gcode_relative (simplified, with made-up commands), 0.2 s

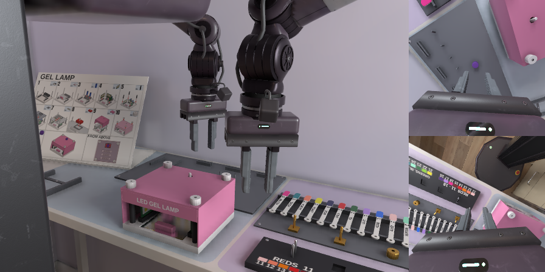R 271 -106 143, 0 1 -100, -65 76 1, 27. L 465 169 112, -1 0 -100, -92 38 1, 37. Base. Camera -205 -376 375, 75 61 -27, 63 -78 1

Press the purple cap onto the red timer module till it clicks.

T1 G91 G1 X3.7 Y-11.9 Z0.4
T2 G91 G1 X6.1 Y0.7 Z-35.8 A-0.1 B-0.4 C1.3 S37.5
